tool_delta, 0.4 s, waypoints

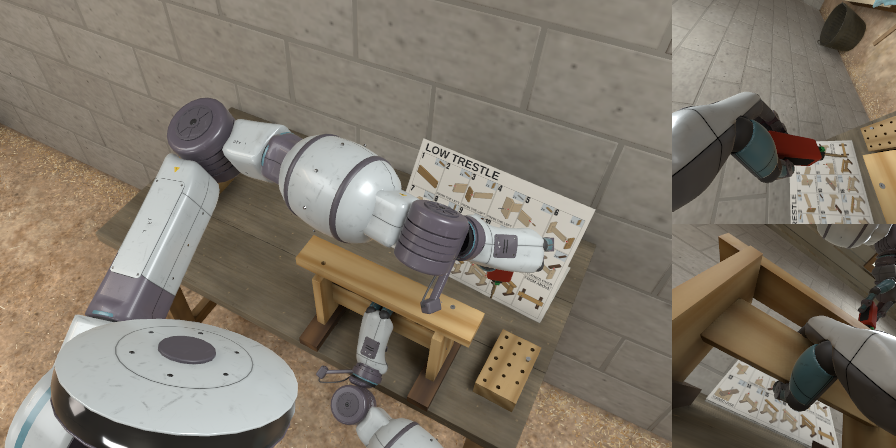R 80 1121 715, 46 20 86, 10 -98 17, 23, tips 22 30 149, 31 80 151, 6 66 151. L 254 794 592, 19 77 61, -98 11 17, 35, tips 18 -26 153, 30 -81 154, 6 -83 153. Base. Camera 1222, -3 77 64, 100 4 0

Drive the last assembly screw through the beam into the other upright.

R500500500501500499485t503541486i499486497m500493498 L551454554503495492485t506470492i499515496m500511496 B500500500
